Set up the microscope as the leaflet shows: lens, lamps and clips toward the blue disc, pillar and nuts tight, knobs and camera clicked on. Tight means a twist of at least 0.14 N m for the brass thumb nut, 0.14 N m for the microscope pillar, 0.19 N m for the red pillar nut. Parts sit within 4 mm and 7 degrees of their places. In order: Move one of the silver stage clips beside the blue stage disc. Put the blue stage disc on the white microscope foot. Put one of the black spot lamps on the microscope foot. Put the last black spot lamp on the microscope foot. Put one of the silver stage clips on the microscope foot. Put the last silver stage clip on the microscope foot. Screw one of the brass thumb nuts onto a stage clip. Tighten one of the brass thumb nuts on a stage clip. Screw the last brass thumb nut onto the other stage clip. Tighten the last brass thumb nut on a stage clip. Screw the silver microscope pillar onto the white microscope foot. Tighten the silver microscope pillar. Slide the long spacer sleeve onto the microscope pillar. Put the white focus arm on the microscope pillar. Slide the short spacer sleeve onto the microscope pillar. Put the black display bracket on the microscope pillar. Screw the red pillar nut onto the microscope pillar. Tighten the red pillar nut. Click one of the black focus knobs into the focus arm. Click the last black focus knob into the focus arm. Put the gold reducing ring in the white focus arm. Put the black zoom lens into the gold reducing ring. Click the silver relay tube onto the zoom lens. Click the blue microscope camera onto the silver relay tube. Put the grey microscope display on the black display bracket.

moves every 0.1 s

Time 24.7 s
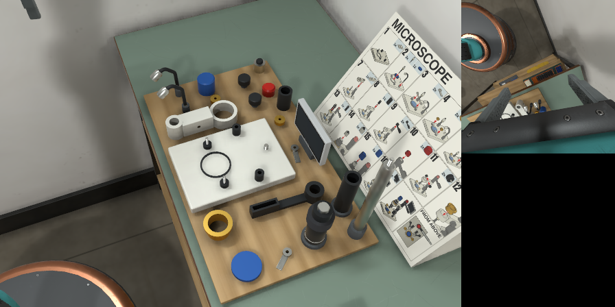C554 R404642452500600500486500599110

R499499499500500500460
R506502496500500499460
R517507492501500498460
R532513486501500496460
R546519481501500494460
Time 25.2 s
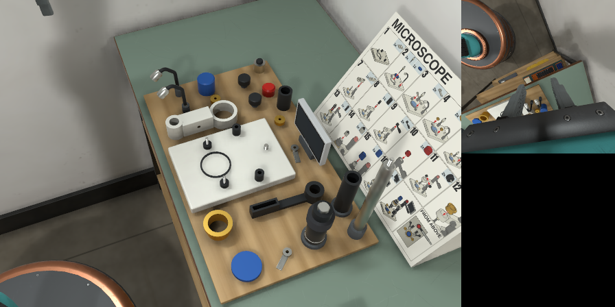C554 R411645450502600501486500599038

R555522478501500493478
R559525477501499492500
R561525477501499491500
R561525476502499491500
R561525476502500491500
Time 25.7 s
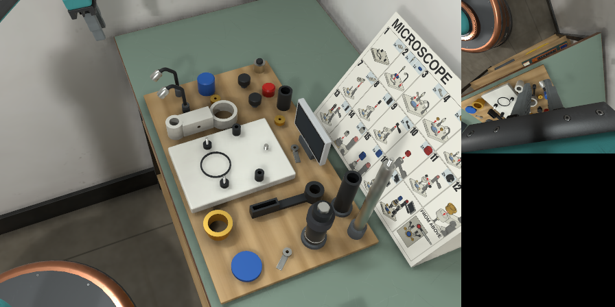C554 R437656441513599503485499599026

R561525476501500492500
R561525477501500492500
R561525476501499491500
R561525476502499491500
R560524476502499491500
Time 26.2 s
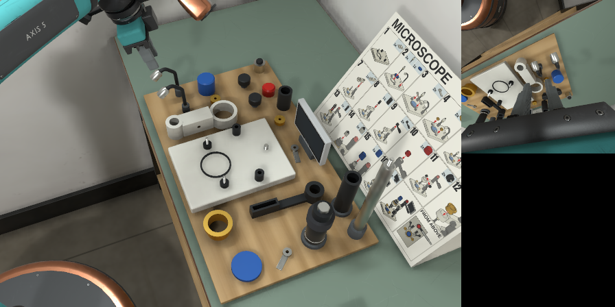C554 R463668431524597505484499599026

R561525476501500491500
R561525476501500491500
R561525477501500491500
R561525476501500491500
R560524476501500491500
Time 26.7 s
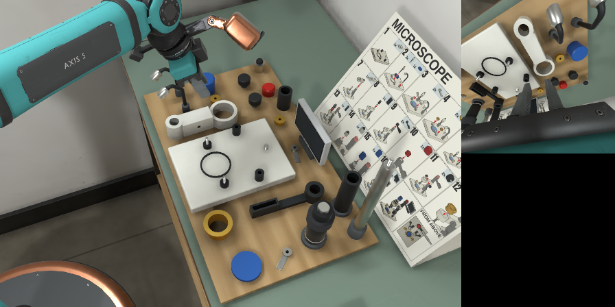C554 R490679422535593506484499599026

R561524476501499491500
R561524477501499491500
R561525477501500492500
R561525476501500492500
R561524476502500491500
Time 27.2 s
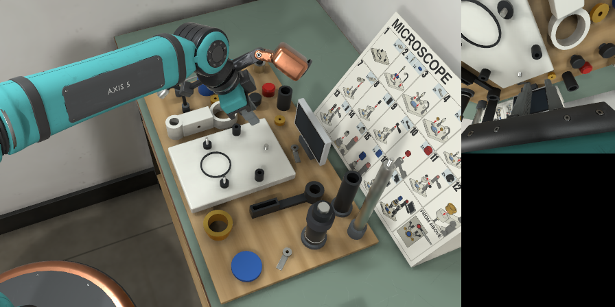C554 R516690412545589508483500599026

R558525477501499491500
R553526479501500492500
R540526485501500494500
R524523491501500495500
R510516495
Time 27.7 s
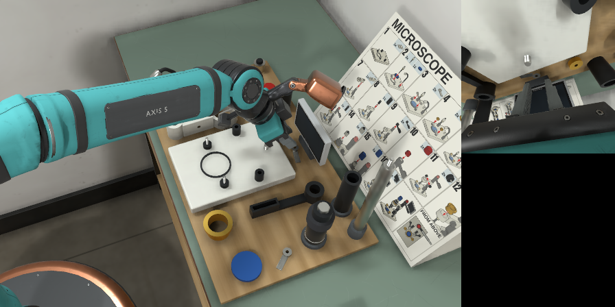C554 R535701405553584510483500598026

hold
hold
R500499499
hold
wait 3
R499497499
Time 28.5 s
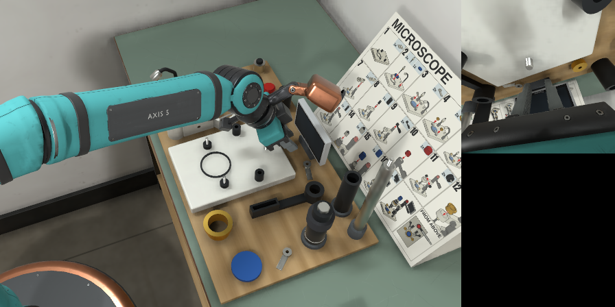C554 R535703405554584510483500598026

hold
hold
hold
R499499497500499499500
R503499491500495498500
R507499483501489497500
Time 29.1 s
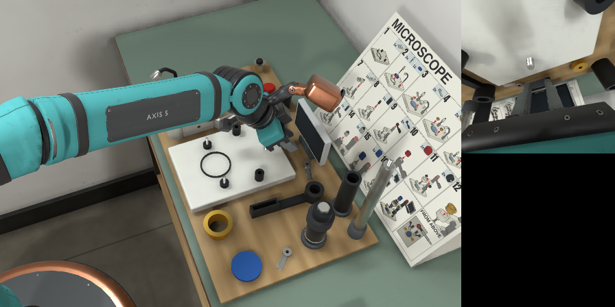C554 R535703404554583511481500598026

R511498475501484497500
R512499472502481497500
R512499474501483497500
R509499479501486497500
R505499487
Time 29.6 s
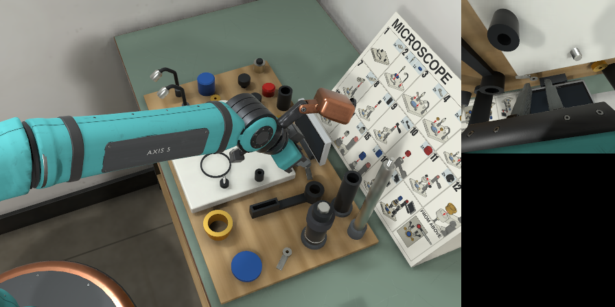C554 R540703394553581525458500591026

hold
R500498498501499499500
hold
hold
hold
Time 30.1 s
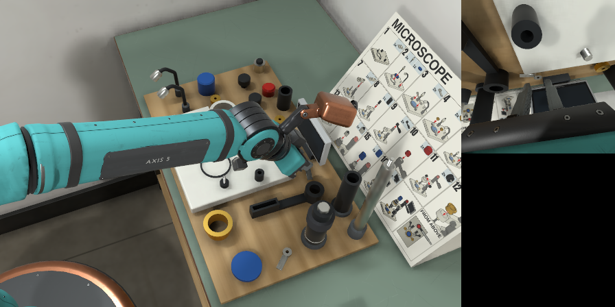C554 R541703393554580527455500589026

R504506503500500500497
R508512505
R510515506
R509513505
hold
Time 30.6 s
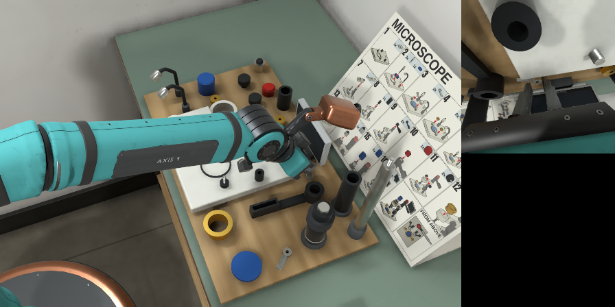C554 R544707395553580527455500589023

R502503501
hold
R499499499500500500477
hold
hold
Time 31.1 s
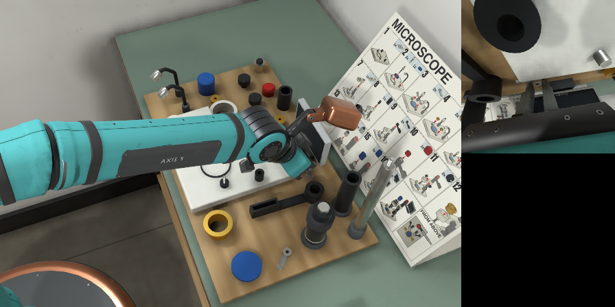C554 R545708395553580527455500589016

hold
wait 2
R497489498
R494477495
R487461489500499500500
R481453483500497500500
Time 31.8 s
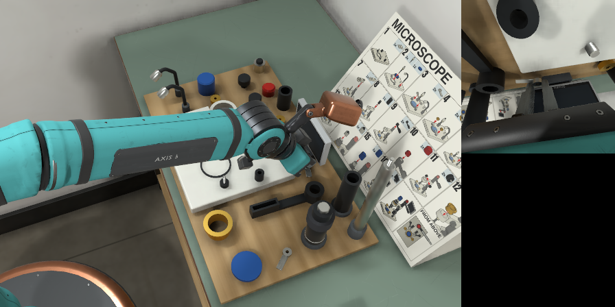C554 R544704394553580527455500589016

R474452475500497500500
R470456468500497500500
R466464462500498500500
R464473457500498500500
R462483453
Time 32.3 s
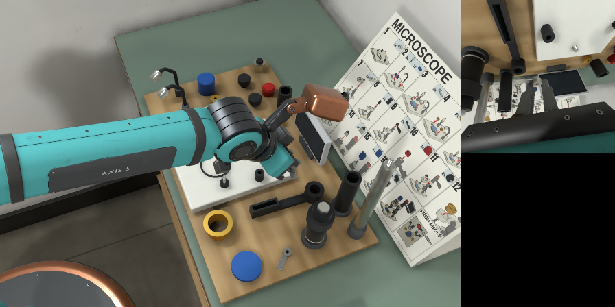C554 R530685380552580530451500587016

R463492450
R465504450
R471516451
R482532460
R494544470
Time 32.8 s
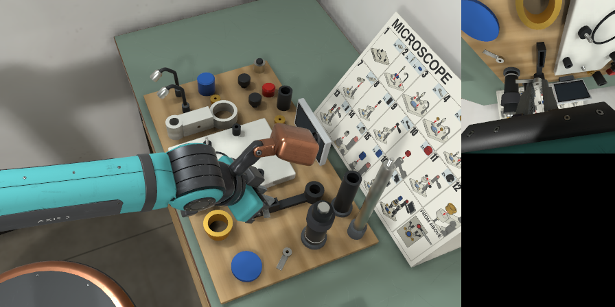C554 R518687361552580530450499587016

R505550484499499500500
R511548493
R509538498
R504526499500500500500
R500513500
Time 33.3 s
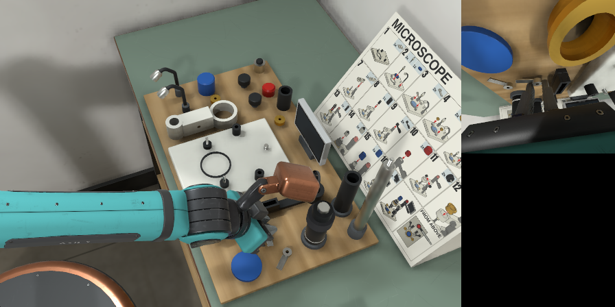C554 R520707355552580530450500586016

hold
hold
hold
R499500500500500500510
R499500500500500500508
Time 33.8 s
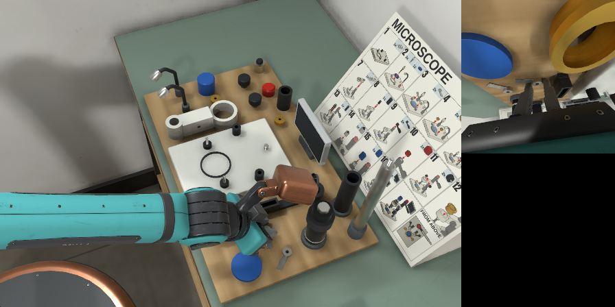C554 R520708355552580530450500586026

hold
hold
R497495496
R492488489
R487478477
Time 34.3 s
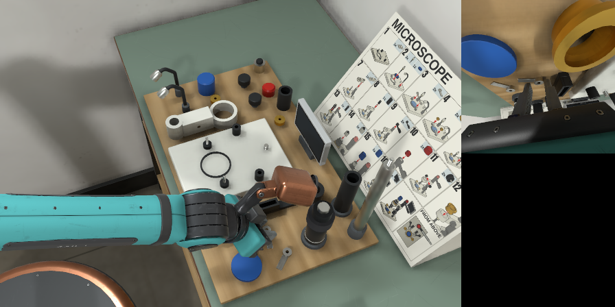C554 R519707353552580530449500586024

R482468464500499501500
R483463457497497502500
R486460459493494505500
R493468471487490508500
R500481487482485512500
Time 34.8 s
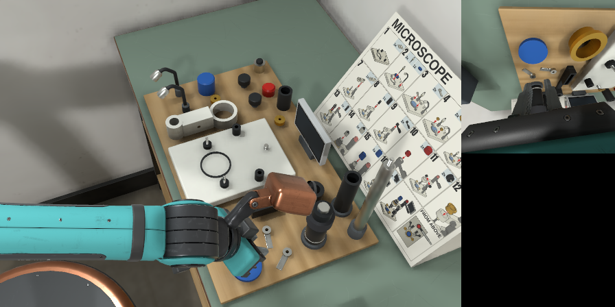C554 R513692338545585527442505581024

R502497498480481515540
R498509501479478517540
R492517498480477518540
R488521495482476519529
R487522493484477519500
